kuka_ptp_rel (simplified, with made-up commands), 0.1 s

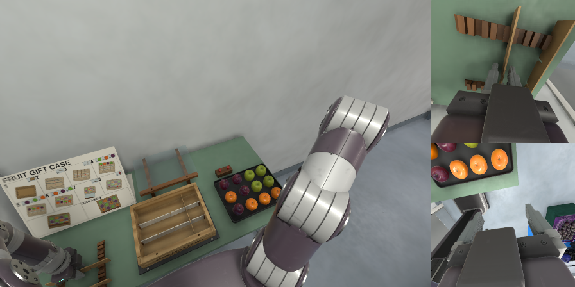R joints 60 22 28 103 0 27 -60, 239 -499 209, 0 0 -100, 0 -100 0, 94. L joints 32 50 35 86 0 9 -122, 364 376 28, -1 0 -100, -100 0 1, 24. Torso joints 812. Base. Camera 16 -32 889, 63 -28 -72, -40 -92 0

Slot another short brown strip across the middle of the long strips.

R: PTP_REL {A1 -0.06, A2 0.01, A3 -0.01, A4 -0.01, A5 -0.03, A6 0.01, A7 0.09}
L: PTP_REL {A1 -0.03, A2 0.11, A3 -0.16, A4 -0.16, A5 -0.29, A6 0.38, A7 0.32}
L: GRIP(0.0)
